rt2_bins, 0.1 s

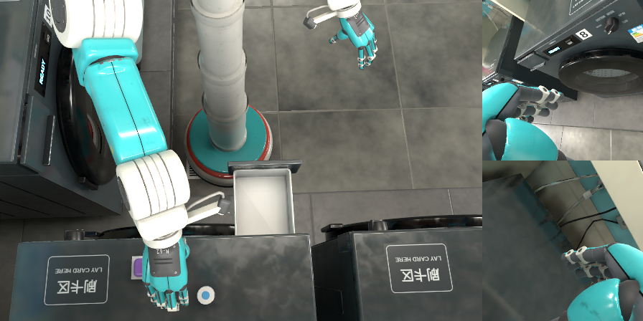R 369 -433 1246, 3 -3 -100, 71 -70 4, 63, tips 10 -8 81, 14 69 82, 3 70 83, -8 70 80, -19 69 68. L 299 55 1106, 0 0 -100, -100 0 0, 63, tips 10 8 81, 14 -69 82, 3 -70 83, -8 -70 80, -19 -69 68. Camera 423 -383 1775, -18 20 -96, 73 68 1

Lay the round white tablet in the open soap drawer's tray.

0 128 128 129 128 128 128 0 128 128 128 128 128 128 128 128 128 128 128 128 128 128 128 128 128 121 128 128 128 0 128 128 128 128 128 128 128 128 128 128 128 128 128 128 128
